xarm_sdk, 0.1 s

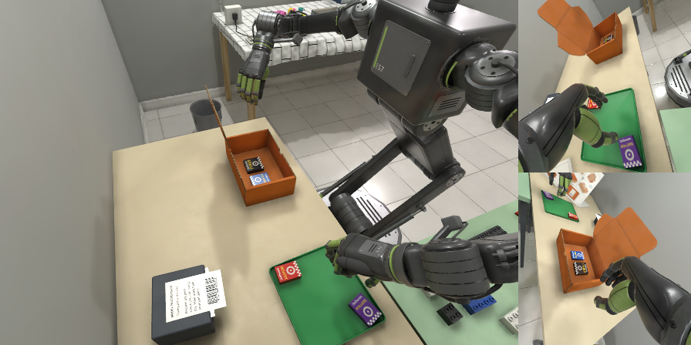R 436 -169 954, 9 11 -99, 65 75 14, 30, tips 15 24 125, 21 69 125, 4 69 126, -12 70 122, -27 72 109. L 420 396 875, 0 1 -100, -44 90 1, 64, tips 15 -8 125, 24 -86 126, 6 -86 126, -10 -40 66, -21 -39 59. Base. Camera 683 554 1415, -23 -65 -73, -94 33 1
right.set_servo_cartesian([436.0, -169.1, 953.8, 171.9, 0.0, 139.2])
right.set_gripper_position(268)
right.move_thumb(15.1, 24.1, 124.7)
right.move_index(21.2, 69.5, 125.4)
right.move_middle(4.3, 69.3, 125.5)
right.move_ring(-12.3, 69.9, 121.6)
right.move_little(-27.5, 72.1, 109.1)
left.set_servo_cartesian([420.1, 395.5, 875.1, 179.5, 0.0, -153.7])
left.set_gripper_position(563)
left.move_thumb(15.1, -7.6, 124.5)
left.move_index(23.7, -86.0, 125.8)
left.move_middle(6.2, -86.3, 125.7)
left.move_ring(-10.2, -40.0, 66.3)
left.move_little(-21.4, -38.8, 59.5)
base.move(0.0, 0.0, 0.0)

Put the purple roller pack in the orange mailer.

right.set_servo_cartesian([436.1, -169.1, 953.7, 172.0, 0.0, 139.2])
right.set_gripper_position(265)
right.move_thumb(15.2, 24.1, 124.8)
right.move_index(21.2, 69.1, 125.5)
right.move_ring(-12.4, 70.2, 121.7)
right.move_little(-27.5, 71.7, 109.0)
left.set_servo_cartesian([414.9, 416.5, 868.7, 179.5, -0.1, -156.2])
left.set_gripper_position(583)
left.move_thumb(15.2, -6.3, 124.4)
left.move_index(23.5, -86.9, 125.7)
left.move_middle(6.2, -87.5, 125.7)
left.move_ring(-10.3, -40.7, 65.8)
left.move_little(-20.9, -38.8, 59.3)
base.move(0.1, 0.1, 0.0)
